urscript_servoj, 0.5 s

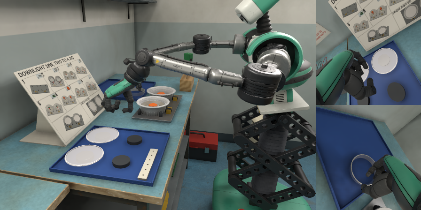R joints 105 0 -103 45 63 -89 101, 695 -58 835, 0 0 -100, 60 -80 0, 12, tips 15 27 125, 15 66 126, 6 43 75, -10 40 66, -21 39 60. L joints 82 78 -60 91 72 -65 24, 591 469 903, -1 0 -100, -98 -18 1, 14, tips 17 -26 106, 18 -68 108, 6 -44 74, -10 -40 66, -21 -39 59. Torso joints 161. Base. Camera 279 1169 1229, 22 -91 -36, -97 -24 0
servoj([1.8312, -0.0024, -1.7894, 0.7932, 1.1037, -1.5458, 1.7649]) # right
rq_move(223) # right
set_thumb([0.015, 0.027, 0.125]) # right
set_index([0.015, 0.066, 0.126]) # right
set_middle([0.006, 0.043, 0.075]) # right
set_ring([-0.010, 0.040, 0.066]) # right
set_little([-0.021, 0.039, 0.060]) # right
servoj([1.4305, 1.3581, -1.0481, 1.5839, 1.2531, -1.1325, 0.4126]) # left
rq_move(217) # left
set_thumb([0.017, -0.026, 0.106]) # left
set_index([0.018, -0.068, 0.108]) # left
set_middle([0.006, -0.044, 0.074]) # left
set_ring([-0.010, -0.040, 0.066]) # left
set_little([-0.021, -0.039, 0.059]) # left
set_torso([0.161])
set_base([0.000, 0.000, 0.0000])

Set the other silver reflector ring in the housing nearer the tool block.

servoj([1.8171, 0.0058, -1.7936, 0.8181, 1.0920, -1.5272, 1.7679]) # right
rq_move(241) # right
set_thumb([0.016, 0.034, 0.124]) # right
set_index([0.016, 0.060, 0.125]) # right
set_middle([0.006, 0.043, 0.074]) # right
set_little([-0.021, 0.040, 0.060]) # right
rq_move(216) # left
set_index([0.017, -0.068, 0.108]) # left
set_middle([0.006, -0.043, 0.074]) # left
set_ring([-0.010, -0.040, 0.065]) # left
set_base([0.000, 0.000, 0.0001])
